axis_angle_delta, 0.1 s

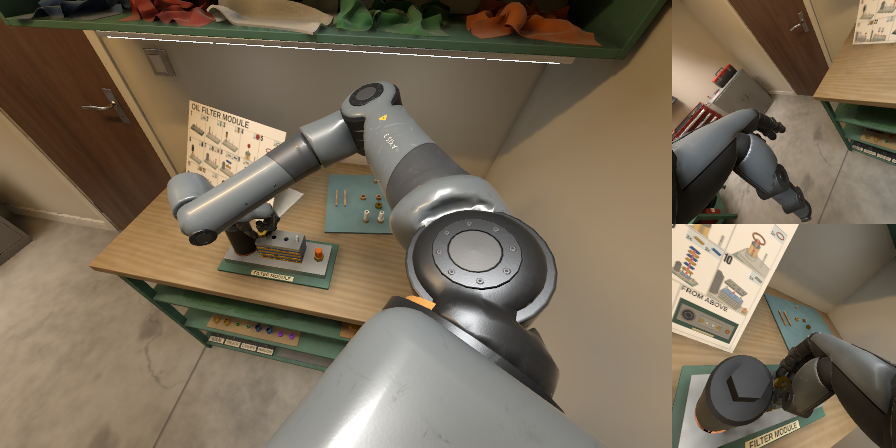R 538 -247 117, 0 0 -100, -12 -99 0, 16, tips 17 30 123, 25 62 124, 6 63 123, -13 41 57. L 542 272 254, 0 0 -100, -100 0 0, 96, tips 17 13 122, 29 -106 123, 6 -107 125, -18 -107 121. Base. Head -48 48. Camera 103 -58 624, 45 -50 -74, -74 -67 0

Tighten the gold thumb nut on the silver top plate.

right position: 0.1 -0.1 0.1; rotation: 0.00 0.23 0.97 0.3; gripper: 0.2; thumb: 0.1 1.0 -0.3; index: -0.1 -0.5 -0.1; middle: 0.0 -0.4 -0.1; ring: 0.0 0.0 0.0
left position: 0.0 0.0 0.0
base: 0.0 0.0 0.0
